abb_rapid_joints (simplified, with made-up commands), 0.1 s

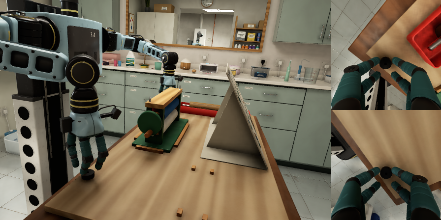R joints 83 89 -96 122 -97 79 -117, 369 -368 56, 0 0 -100, 87 -49 0, 23, tips 18 -20 131, 19 20 131, -19 20 131, -19 -20 131. L joints 86 90 -99 124 -98 79 -9, 361 365 55, 0 1 -100, 72 -70 0, 24, tips 18 20 131, 19 -20 131, -19 -20 131, -19 20 131. Torso joints 655. Base. Camera 667 -779 340, -25 93 -28, 96 28 6
T_ROB_R: MoveAbsJ [83.4,88.9,-96.1,121.9,-97.1,79.2,-116.8], v10, fine, tool0;
T_ROB_R: g_MoveTo 23.4;
T_ROB_R: Set_thumb [18.4,-19.6,131.4];
T_ROB_R: Set_index [18.6,19.9,131.2];
T_ROB_R: Set_middle [-18.6,20.1,131.3];
T_ROB_R: Set_ring [-18.6,-20.0,131.1];
T_ROB_L: MoveAbsJ [85.8,89.8,-98.8,123.8,-97.7,79.2,-9.3], v10, fine, tool0;
T_ROB_L: g_MoveTo 24.1;
T_ROB_L: Set_thumb [18.5,20.4,131.3];
T_ROB_L: Set_index [18.6,-19.9,130.8];
T_ROB_L: Set_middle [-18.6,-19.6,131.3];
T_ROB_L: Set_ring [-18.6,19.6,131.2];
Set_torso [655.0];
Set_base [0.0,0.0,0.0];

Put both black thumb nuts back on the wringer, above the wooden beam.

T_ROB_R: MoveAbsJ [82.8,88.4,-96.7,121.4,-97.7,78.2,-116.8], v30, fine, tool0;
T_ROB_R: g_MoveTo 23.9;
T_ROB_R: Set_thumb [18.4,-20.1,131.8];
T_ROB_R: Set_index [18.6,20.3,131.3];
T_ROB_R: Set_middle [-18.6,20.4,131.6];
T_ROB_R: Set_ring [-18.6,-20.4,131.3];
T_ROB_L: MoveAbsJ [85.1,89.7,-99.4,123.4,-97.9,78.0,-10.1], v30, fine, tool0;
T_ROB_L: g_MoveTo 24.7;
T_ROB_L: Set_thumb [18.5,20.6,131.3];
T_ROB_L: Set_index [18.6,-20.5,131.2];
T_ROB_L: Set_middle [-18.6,-20.0,131.4];
T_ROB_L: Set_ring [-18.6,19.9,131.3];
